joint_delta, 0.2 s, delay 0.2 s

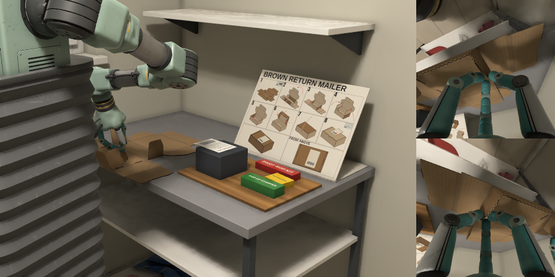R joints 64 9 -102 103 73 -101 66, 437 28 75, 34 0 -94, 37 92 13, 8, tips 0 -14 146, 8 8 145, -9 6 146. L joints 21 28 -24 106 69 -112 -32, 498 235 76, 31 -10 -95, 15 99 -5, 8, tips 0 15 146, 8 -6 146, -10 -5 146. Torso joints 457. Base. Camera -701 -956 592, 82 48 -31, 51 -86 1

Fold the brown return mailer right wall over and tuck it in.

R528531477613505428588542t500481501i520509502m481510500 L545496482522604401579527t500511500i514493500m488493501 B500500500
